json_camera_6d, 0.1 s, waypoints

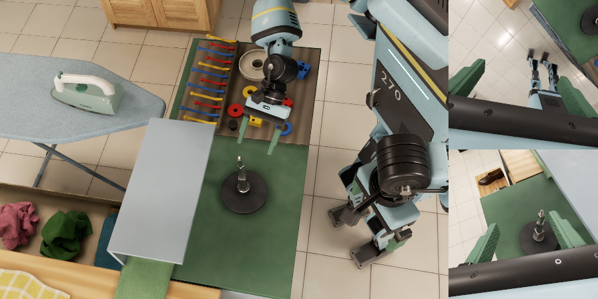R 84 -14 1203, -29 92 26, -91 -35 23, 76. L 277 124 828, 10 49 86, -37 -79 49, 110. Base. Camera 1323, -10 -49 -87
{"right": {"position": [0.084, -0.014, 1.203], "rotation": [-0.301, 0.170, -0.938, -0.908, -0.351, 0.228], "gripper": 0.076}, "left": {"position": [0.277, 0.124, 0.828], "rotation": [-0.926, 0.364, -0.102, -0.365, -0.791, 0.492], "gripper": 0.110}, "base": [0.000, 0.000, 0.000]}

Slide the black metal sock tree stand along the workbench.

{"right": {"position": [0.078, 0.006, 1.238], "rotation": [-0.645, 0.166, -0.746, -0.653, -0.628, 0.424], "gripper": 0.038}, "left": {"position": [0.278, 0.124, 0.827], "rotation": [-0.926, 0.364, -0.103, -0.366, -0.791, 0.491], "gripper": 0.110}, "base": [0.000, 0.000, 0.000]}
